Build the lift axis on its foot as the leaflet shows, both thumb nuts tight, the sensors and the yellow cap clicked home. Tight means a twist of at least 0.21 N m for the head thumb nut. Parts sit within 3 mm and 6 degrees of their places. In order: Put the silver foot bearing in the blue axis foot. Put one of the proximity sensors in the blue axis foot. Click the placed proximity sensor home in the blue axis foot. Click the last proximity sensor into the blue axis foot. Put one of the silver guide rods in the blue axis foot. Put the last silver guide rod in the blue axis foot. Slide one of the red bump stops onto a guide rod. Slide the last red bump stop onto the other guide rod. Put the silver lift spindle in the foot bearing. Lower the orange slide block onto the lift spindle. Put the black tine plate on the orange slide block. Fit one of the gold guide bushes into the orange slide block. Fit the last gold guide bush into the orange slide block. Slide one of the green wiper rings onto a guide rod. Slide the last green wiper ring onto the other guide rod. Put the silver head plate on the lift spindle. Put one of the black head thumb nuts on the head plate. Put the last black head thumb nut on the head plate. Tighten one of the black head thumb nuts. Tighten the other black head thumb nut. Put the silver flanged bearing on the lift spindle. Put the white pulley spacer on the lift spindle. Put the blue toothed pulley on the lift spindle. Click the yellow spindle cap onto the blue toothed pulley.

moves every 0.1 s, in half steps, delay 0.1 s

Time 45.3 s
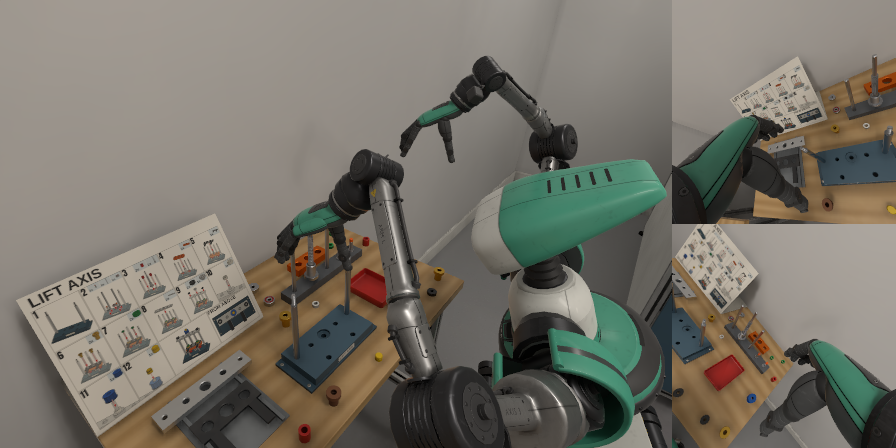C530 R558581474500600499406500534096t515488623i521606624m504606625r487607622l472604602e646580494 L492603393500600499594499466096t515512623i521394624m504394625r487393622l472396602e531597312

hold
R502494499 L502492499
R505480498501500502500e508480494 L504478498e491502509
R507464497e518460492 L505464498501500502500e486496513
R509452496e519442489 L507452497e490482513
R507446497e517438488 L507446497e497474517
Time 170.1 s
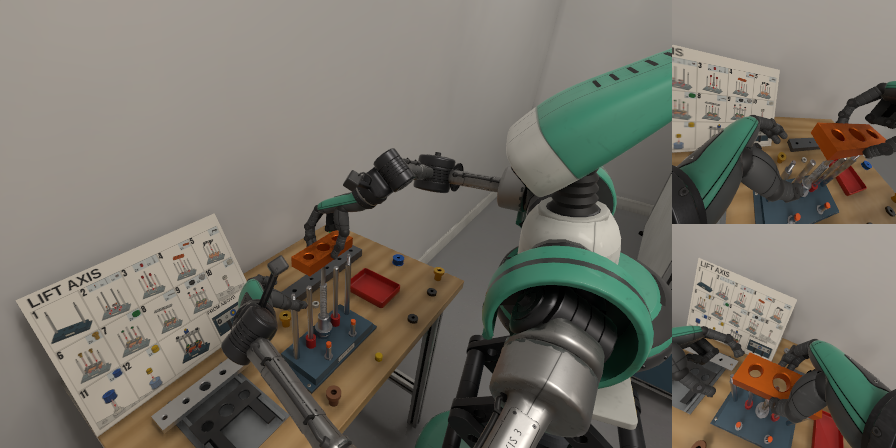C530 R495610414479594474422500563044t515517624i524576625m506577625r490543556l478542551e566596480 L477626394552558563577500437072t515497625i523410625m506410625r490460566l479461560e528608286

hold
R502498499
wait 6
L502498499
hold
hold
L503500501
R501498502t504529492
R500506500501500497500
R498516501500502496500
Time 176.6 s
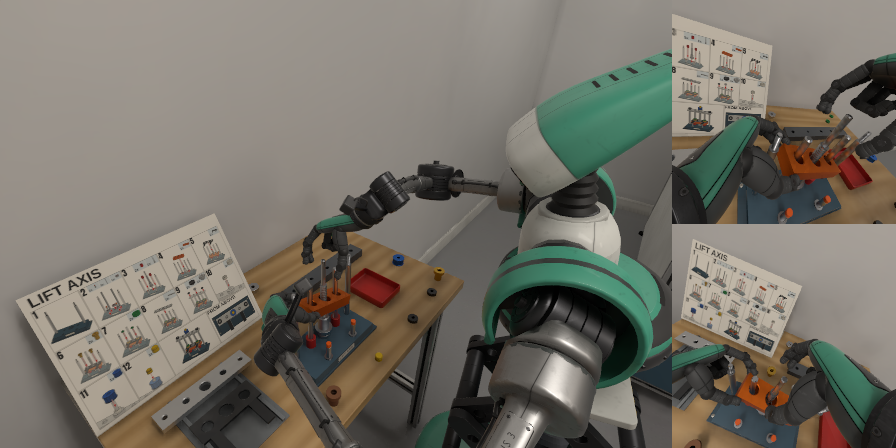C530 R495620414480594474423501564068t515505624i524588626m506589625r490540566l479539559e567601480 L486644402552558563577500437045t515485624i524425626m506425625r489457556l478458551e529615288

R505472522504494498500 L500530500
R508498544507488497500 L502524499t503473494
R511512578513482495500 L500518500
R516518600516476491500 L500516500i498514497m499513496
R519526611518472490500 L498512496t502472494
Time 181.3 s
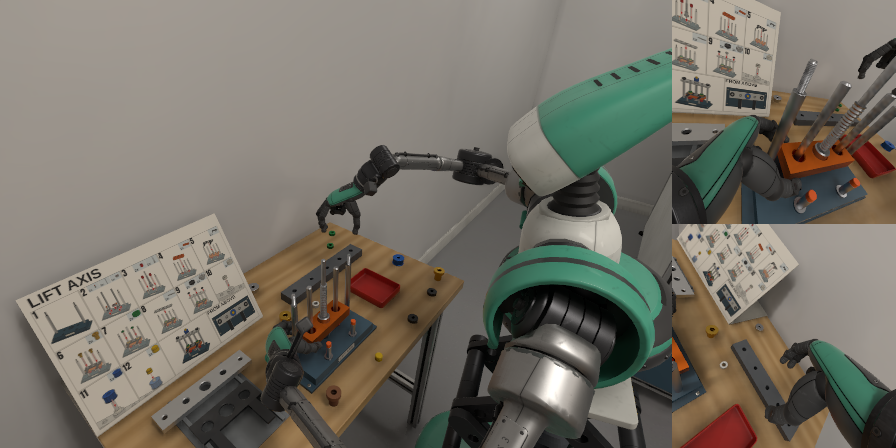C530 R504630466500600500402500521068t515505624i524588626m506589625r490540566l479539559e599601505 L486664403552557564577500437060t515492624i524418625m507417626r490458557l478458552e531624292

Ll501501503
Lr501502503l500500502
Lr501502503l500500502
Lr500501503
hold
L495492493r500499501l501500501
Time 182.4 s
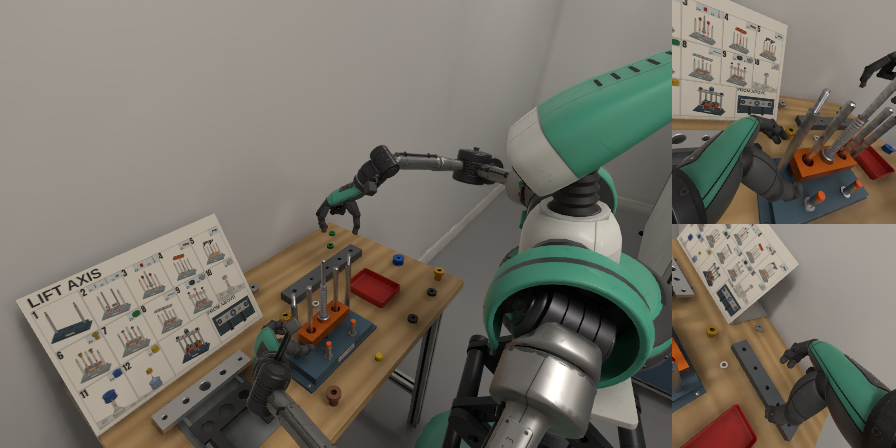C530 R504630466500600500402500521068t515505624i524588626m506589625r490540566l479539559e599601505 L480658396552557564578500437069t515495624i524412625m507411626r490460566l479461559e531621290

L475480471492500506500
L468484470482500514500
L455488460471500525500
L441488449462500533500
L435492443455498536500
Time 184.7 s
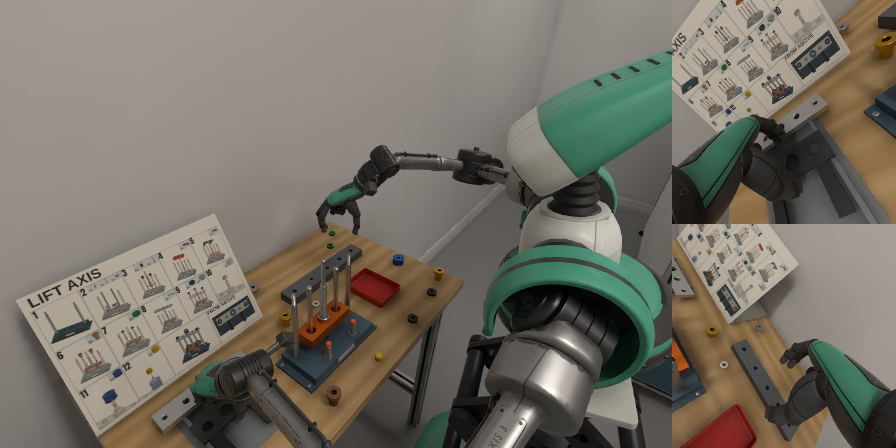C530 R504630466500600500402500521068t515505624i524588626m506589625r490540566l479539559e599601505 L448672368498600501577502437063t515493624i524415625m507414626r490460566l479461560e526614291

L499516498t501485499i500507500m500507499r500499498l500499498
L499516498t500499500i501500500m500501500r500499500l501500500
L500514500i500498500r500500501
L500512500t499507500l500500501
hold
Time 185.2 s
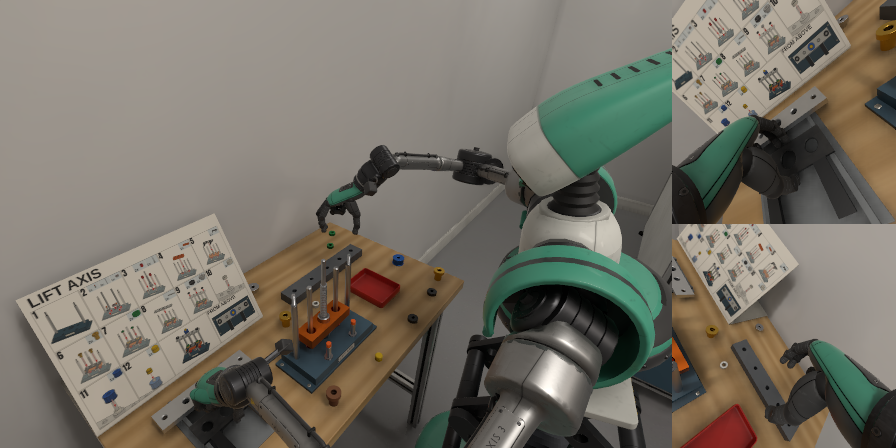C530 R504630466500600500402500521068t515505624i524588626m506589625r490540566l479539559e599601505 L448676367498600501577502437053t515486624i524418625m507418626r490459566l479461559e526615291

L502502499
hold
hold
Lt500496500i500503500m500503500
Lt500494500i500508500m500506500
Lt500494500i500510500
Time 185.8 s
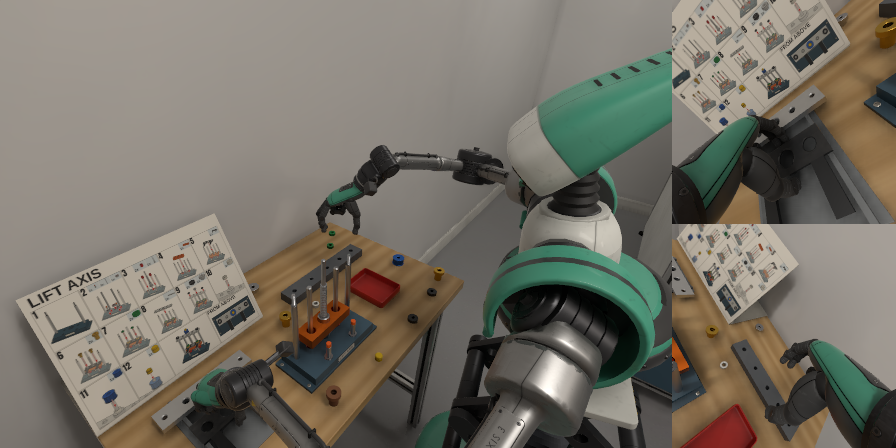C530 R504630466500600500402500521068t515505624i524588626m506589625r490540566l479539559e599601505 L448677367498600501577503437056t515489624i524417625m507418626r490460566l478461560e526615291

Lt500495500i500505500m500501500
Lt500497500i500501500m500502499
Lt501488498i499504499m499506498r500500497l500500498
Lt502480496i499509498m499510497l501500497
Lt502478496i499510498m500510498r500500497
Lt501478496i499512498m500511497r500500497l501499497
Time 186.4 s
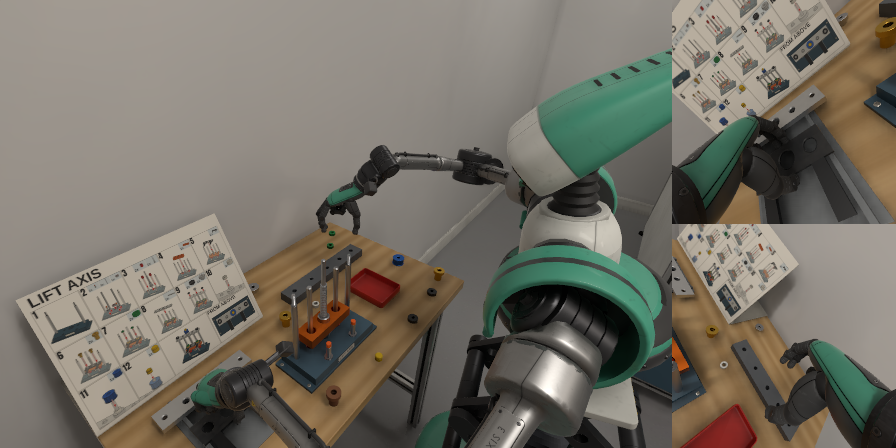C530 R504630466500600500402500521068t515505624i524588626m506589625r490540566l479539559e599601505 L448677367498600501577503437046t515483624i523423625m506423625r490460564l479461558e526615291

Lr500500497
Lr500500497l500500498
Lr500500497l500500498
hold
Rt500502500i500498500m500498500 L500496500m500511498r500499497l500499498
Rt500506500m500497500 L500482500
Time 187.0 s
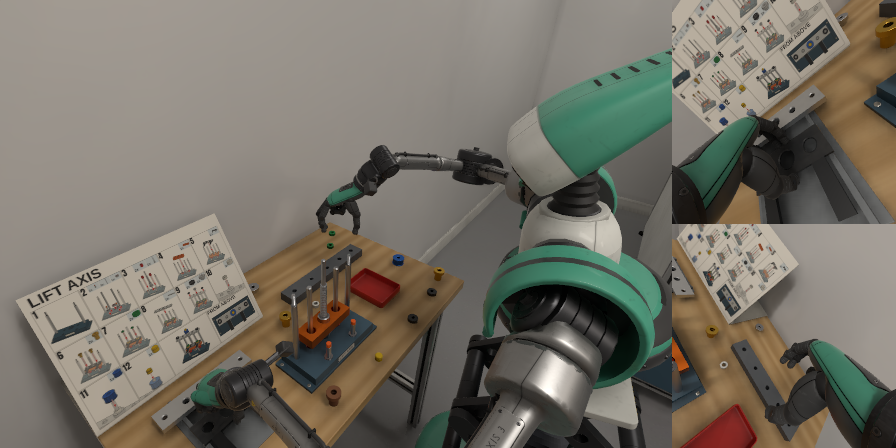C530 R504630466500600500402500521068t515505624i524588626m506589625r490540566l479539559e599601505 L448677367498600501577503437045t515483624i523424625m506424625r490460559l479460554e526615291

Rt500502500i500499500m500498500 L500462500
Rt500507500i500497500m500497500 L501444502r499499499l500499499
Rt500498500i499500500m499500500 L502430506
Rt500498500m500501500 L509408516
Ri500501500m500501500 L517392525r500499499l500500499
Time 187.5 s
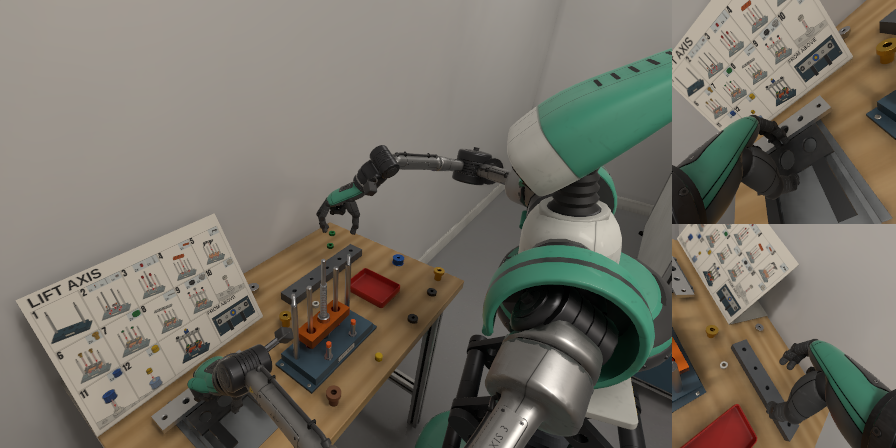C530 R504630466500600500402500521059t515511624i524585626m506585625r490540566l479539559e599601505 L448667368497600501577503437045t515483624i523424625m507424625r490458557l478458552e525612290

R503498492493504503500 L526384535e483474507
R509496481482510508500 L533384542
R516496467468518516500 L541386546501500497500
R521494452457524520500 L547388550
R524494444448528522500 L556396555
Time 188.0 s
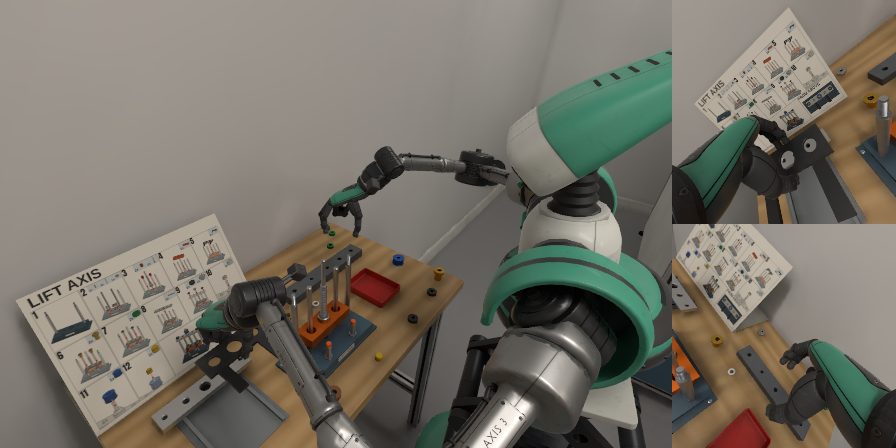C530 R506630462493599487404497529063t515508624i524586626m506586625r490540566l479539559e603603506 L455637377498600501578503437045t515483624i523424625m507424625r490458556l478458551e522607292

R525496442445530523500 L566406559
R527498441445530525500 L577424565
R526498439445530525500 L587440572
R524498444450526521500e535528496 L591460581
R520498455459522517500 L590474584
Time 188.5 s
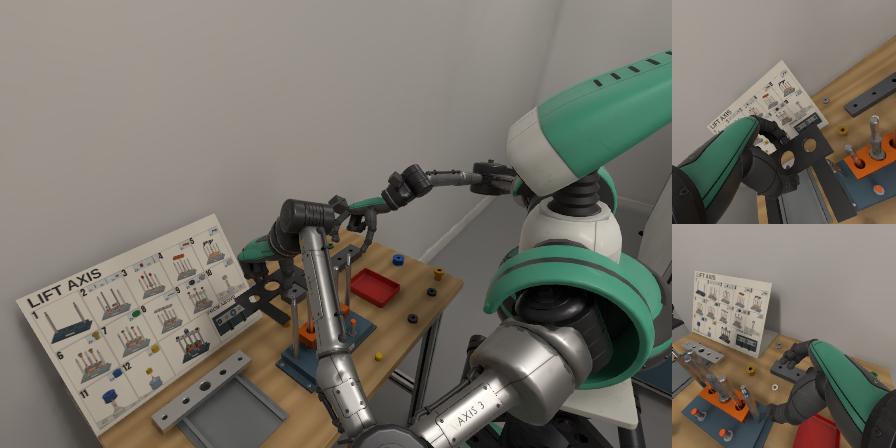C530 R511628444464578448417498555063t515508624i524586626m506586625r490540566l479539559e615612507 L474614393498600501578503437045t515483624i523424625m507424625r490458556l478458551e513606304

R514500466471516512500 L580484581
R508500477480510509500 L567490572
L549494555
L531500537
R502500499500500500500 L515510520
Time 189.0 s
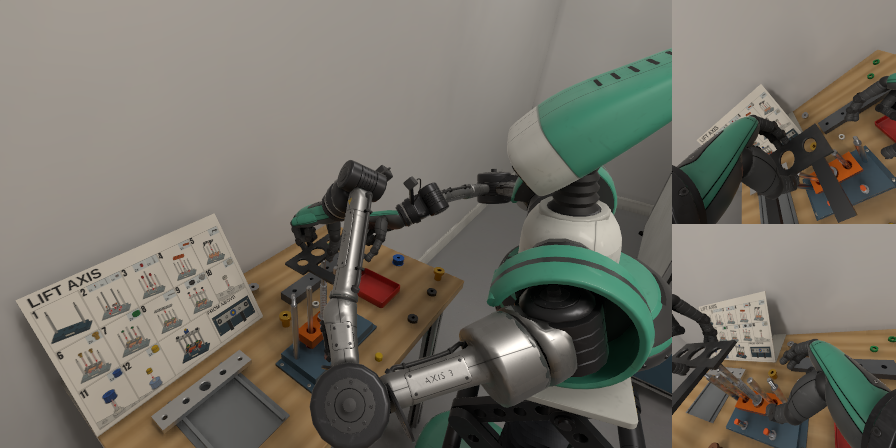C530 R514627436450559437424505565063t515508624i524586626m506586625r490540566l479539559e619618506 L494610412497600501578503437045t515483624i523424625m507424625r490458556l478458551e505607324

L504520505e502504495
L502516499
hold
L500500500
hold
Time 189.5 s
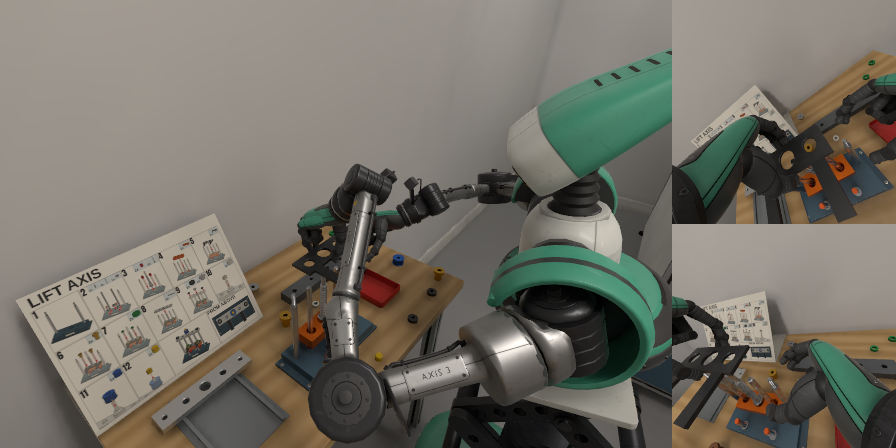C530 R514627436450559437424505565063t515508624i524586626m506586625r490540566l479539559e620618506 L496613415498600501578503437045t515483624i523424625m507424625r490458556l478458551e505608325

hold
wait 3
L502508499496500502500
L502518499493498503500
L500528500
R499500498 L500534500
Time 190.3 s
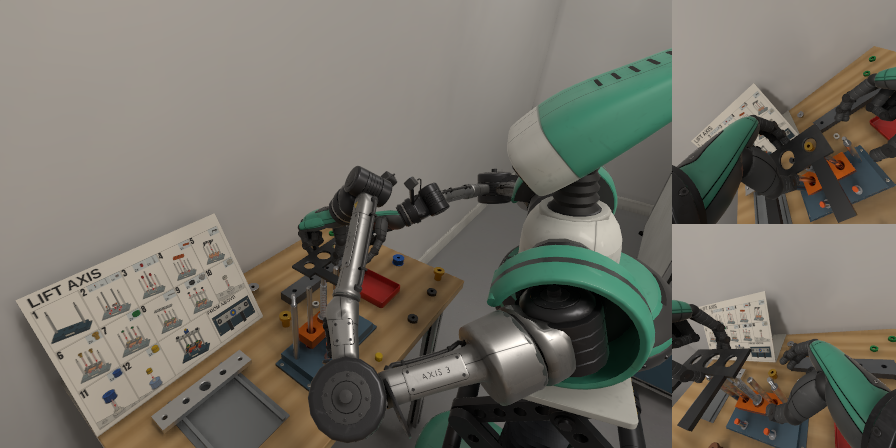C530 R514627436450559437424505565063t515508624i524586626m506586625r490540566l479539559e619618506 L496616415497600499578502437045t515483624i523424625m507424625r490458556l478458551e505608325

R491508489 L500542500
R484518477 L500548500500498500500
R479526470 L500552500
R476528469 L502552499
R479526470 L502544499
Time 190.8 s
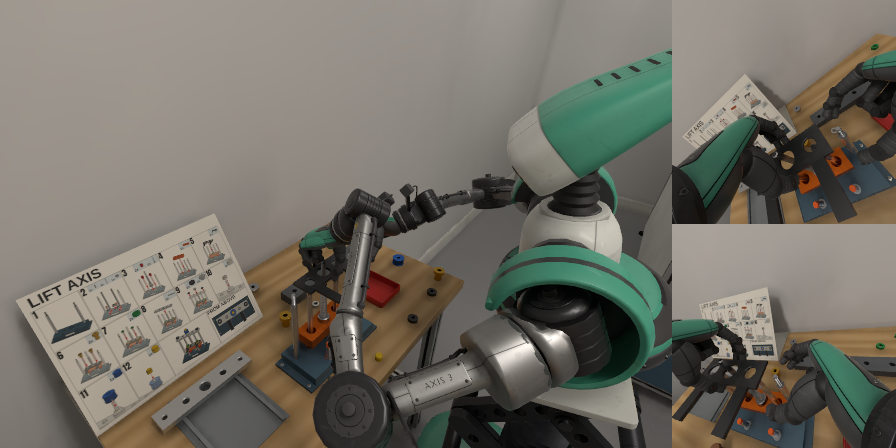C530 R511630432450559437424505565063t515508624i524586626m506586625r490540566l479539559e615622503 L496628415497600498579502438045t515483624i523424625m507424625r490458556l478458551e507613322

R484520477 L502534499501502502500
R492512486 L502518499
hold
R500498500
L500498500
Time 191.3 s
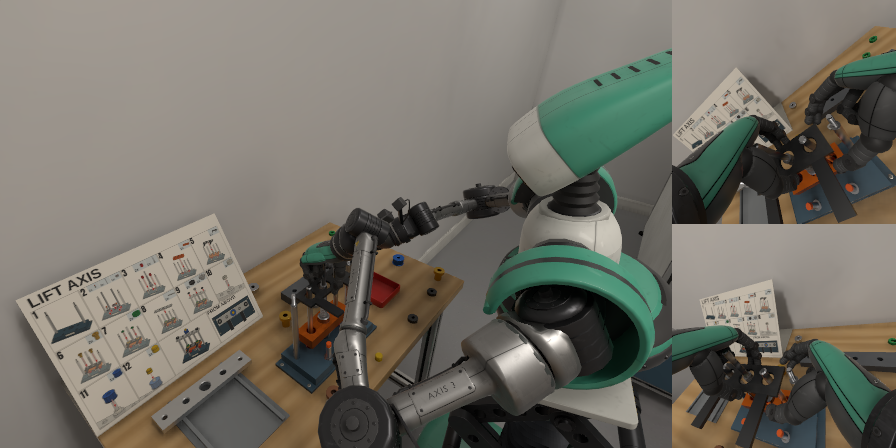C530 R507635427450559437424505565063t515508624i524586626m506586625r490540566l479539559e610627499 L496635415496600499578502437045t515483624i523424625m507424625r490458556l478458551e509616320

R500498500501500502500
hold
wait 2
Rt502516500i497487500
Rt502517500i498489501
Ri499489500
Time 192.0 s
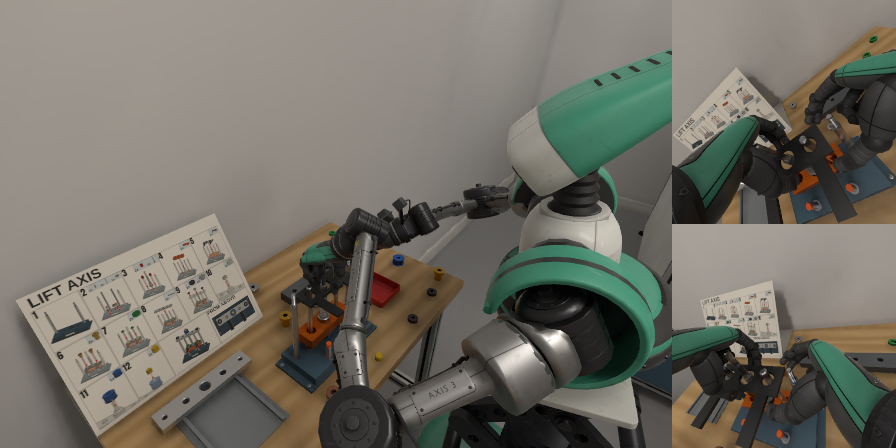C530 R507635427449559437424504565059t516511625i523583626m506586625r490540566l479539559e610627499 L496635415496600499578502437045t515483624i523424625m507424625r490458556l478458551e509616320

Rt501511499i499489499
Rt502515498i499487499
Rt503521497
Rt503523496
Rt503524496
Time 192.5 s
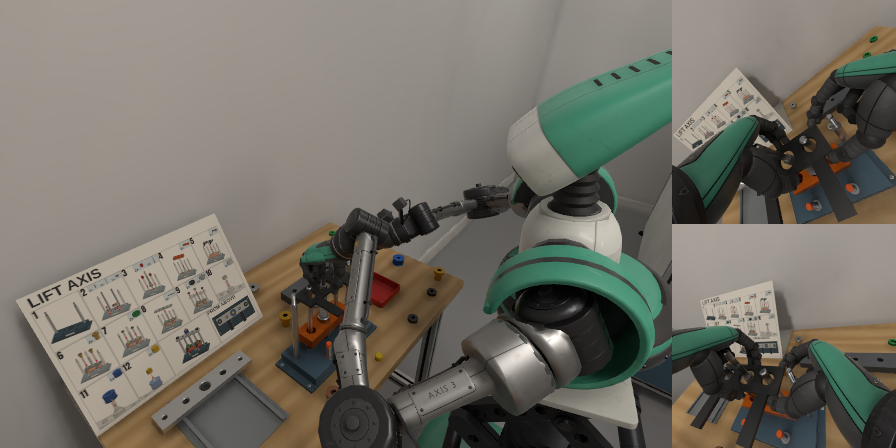C530 R507635427449559437424504565047t516521625i522580627m506586625r490540566l479539559e610627499 L496635415496600499578502438045t515483624i523424625m507424625r490458556l478458551e509616320

hold
hold
hold
R500494500 L502498499505502496500
R500486500e493490505 L501498497511502491500
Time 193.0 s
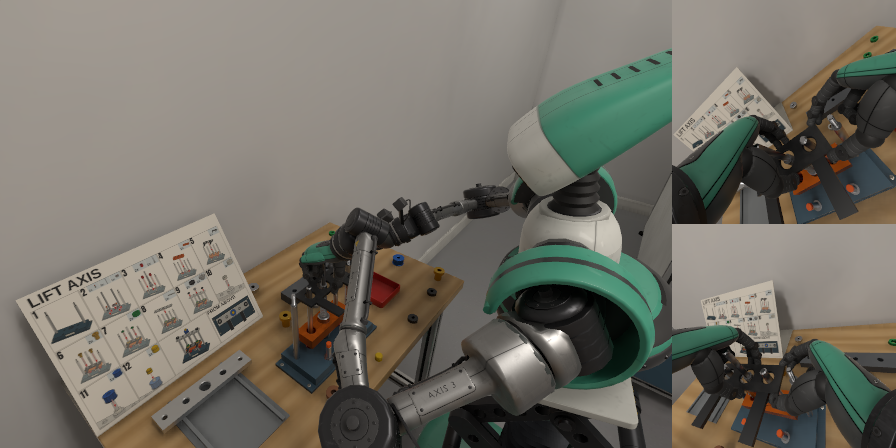C530 R507635427449559437424504565046t516523626i522582627m506586625r490540566l479539559e610627499 L496635415496600499578502438045t515483624i523424625m507424625r490458556l478458551e509616320

R498478501 L501496497518500486500
R498474501 L499496498521500483500e512500467
R498476501 L499498498519500483500
R500482500 L499500498514502487500
R500488500 L502500499508502492500
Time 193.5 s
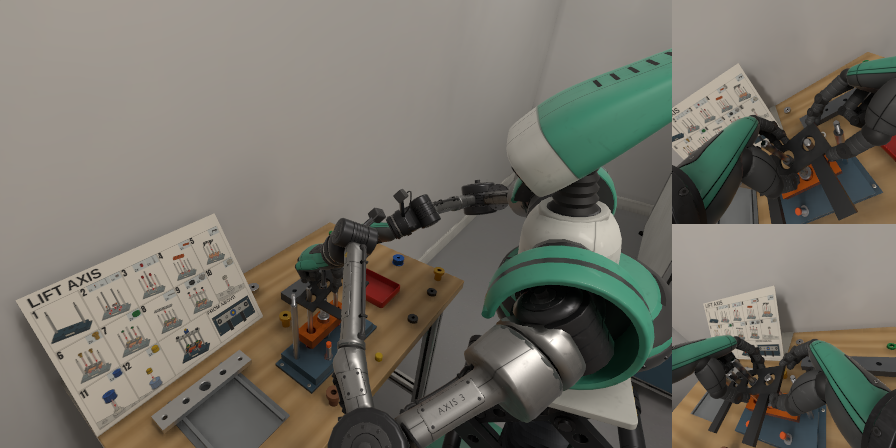C530 R507630427450559437424504565046t516523626i522582627m506586625r490540566l479539559e608624500 L496635415509599514578502438045t515483624i523424625m507423626r490458556l478458551e512617313

L502498499503500497500
R499498503
hold
Lt500484497i500508499m499509498r500499500
Lt500495500i500503500m500503500r500499500
Lt500501500i500499500m500499500r500501500
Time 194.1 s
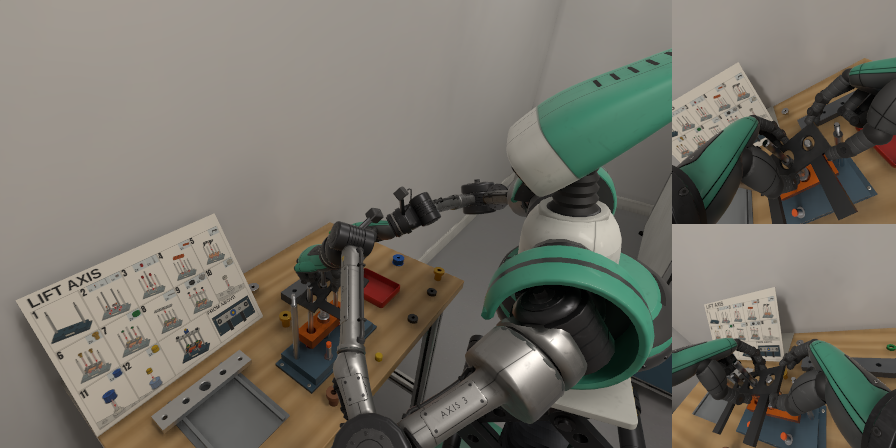C530 R507629427450559437424504565046t516523626i522582627m506586625r490540566l479539559e607624500 L496635415512598517578501438045t515483624i523423625m506423626r490458556l478458551e513617311

Lt500501500r500501500
Lt500502500i500499500m500499500
Lt500503500i500499500m500498500
Lt500506500i500495500m500495499r500500501l500501501
Lt500509500i500490500m500490499r500502503
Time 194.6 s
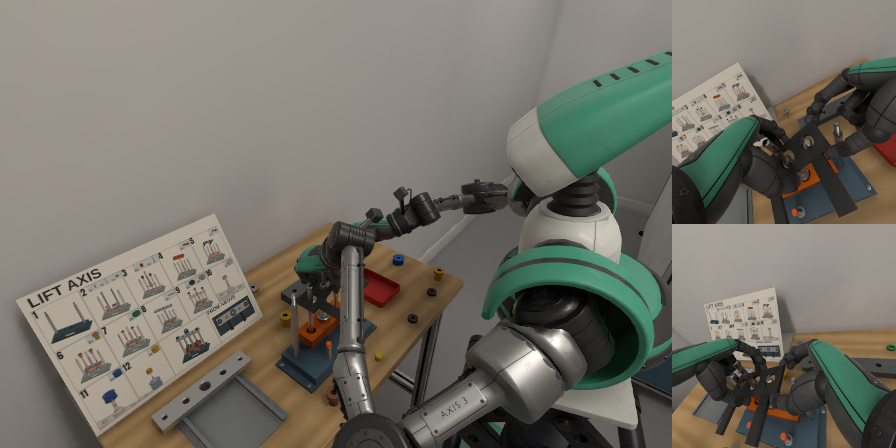C530 R507629427449559437424504565046t516524626i522583627m506586625r490540566l479539559e607624500 L496635415512598517578501438051t516486625i524420625m506420626r490458556l478458551e513617311

Lt500507500i500491500m500493499r500501506l500501504
Li500497500m500497500r500501504l501501503
Ll501501506
Lr500500502
R502502499 L500496500i500501500l500500504
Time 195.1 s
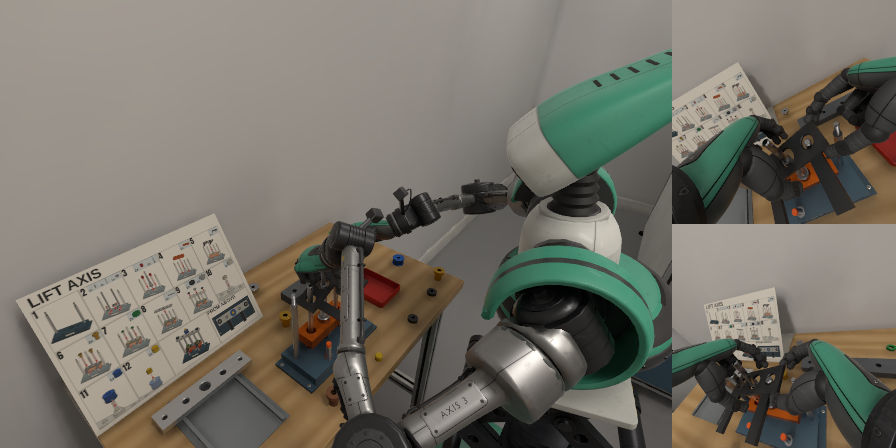C530 R507629427449559437424504565045t516524626i522583627m506586625r490540566l479539559e607624500 L496635415512598517578501438067t515494625i524412625m507412625r490460561l478460555e513617311

R502516499 L500482500t500499500r500500502
R500532500 L500464500r500500502
R501548502 L500442500r500500502
R503556501 L500426500r500500502
R502560499e519516494 L501430502
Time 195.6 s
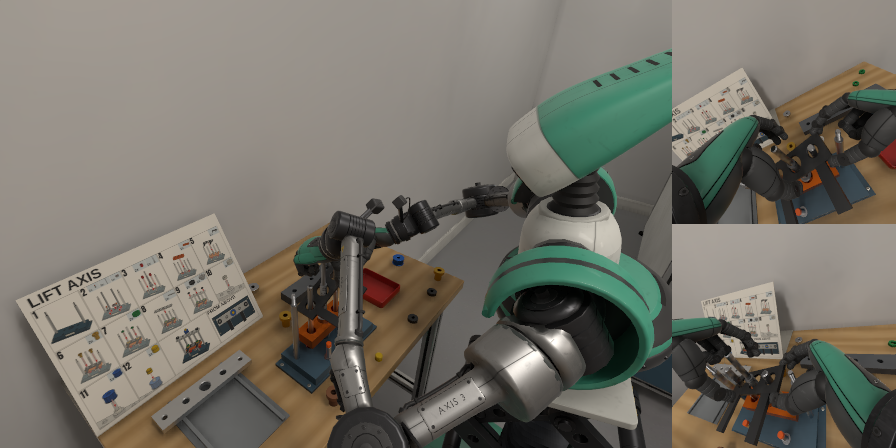C530 R507635427449559437424504565045t516524626i522583627m506586625r490540566l479539559e610627500 L496627415512598517578501438066t516494624i524413625m507412625r490460564l478460559e511615313

R502560499 L497444499500502500500
R503548501 L481466491499510503500
R503534501 L459482485496518506500
R500518500 L427492481492530508500
L402504485491540510500
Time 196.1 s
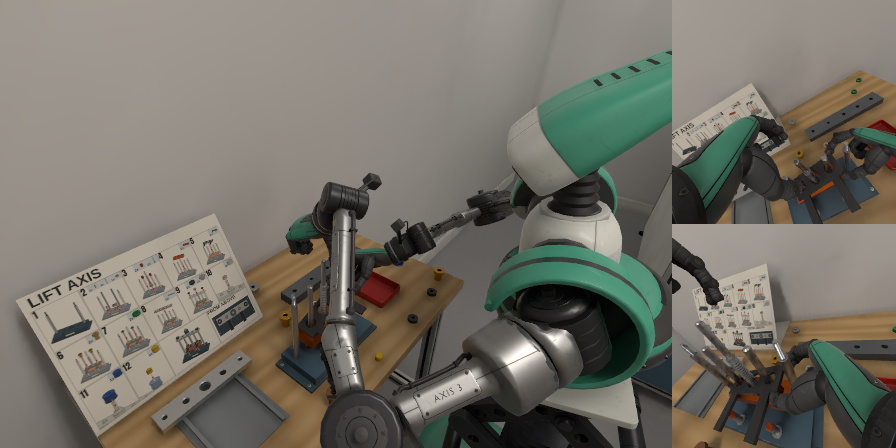C530 R507649427449559437424504565045t516524626i522583627m506586625r490540566l479539559e614631498 L491615413510598514574502433066t516494624i524413625m507412625r490460566l478460559e509610315

L398530500490546513500
L406554514490546513500
L426564520492540512500
L448562522494532511500
L468548518495524509500
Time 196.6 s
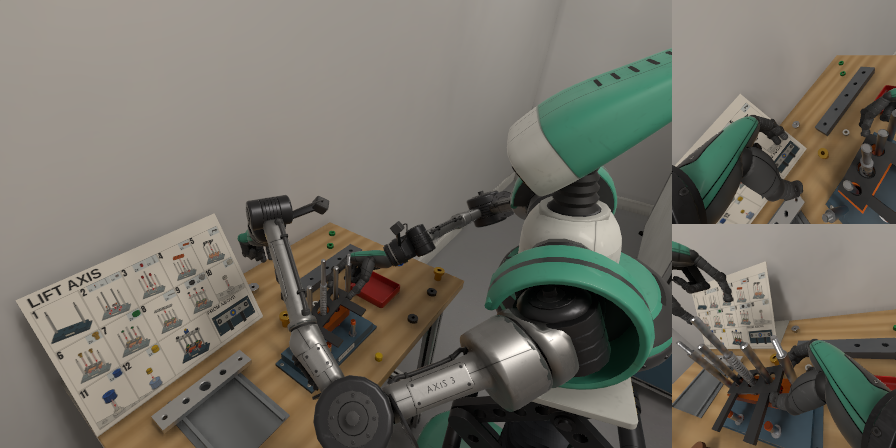C530 R507650427449559437424504565045t516524626i522583627m506586625r490540566l479539559e614631497 L467624414505600503542500409066t516494624i524413625m507412625r490460566l478460559e507611322

L484532513496516506500
L494516507
L499506503501502502500
hold
hold
